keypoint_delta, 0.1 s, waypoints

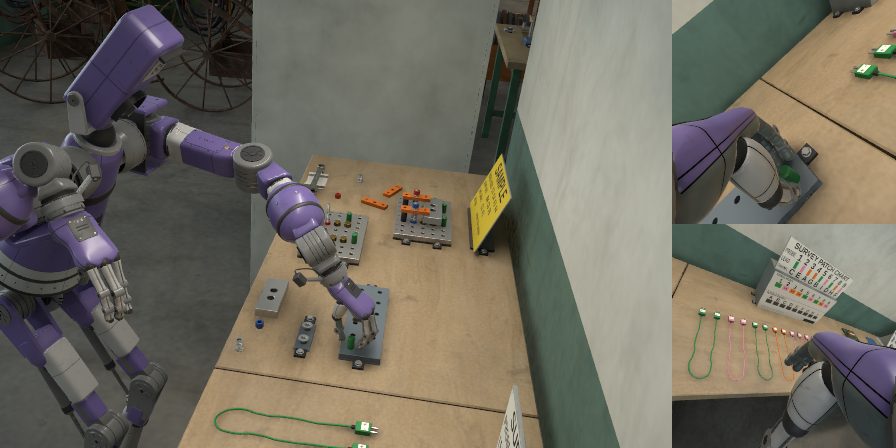R -332 636 876, 0 100 0, 76 0 -65, 96, tips 15 -12 123, 21 106 124, 4 106 125, -13 107 122. L 98 908 1138, 0 100 0, -92 0 39, 28, tips 15 -26 125, 24 -69 125, 7 -69 126, -10 -40 66. Base. Camera 954, 3 48 88, 100 -7 0

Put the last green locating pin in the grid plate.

R501499500t500500500 L500500500505501499496501502t500497500i500502500m500503499r500500499 B500500500
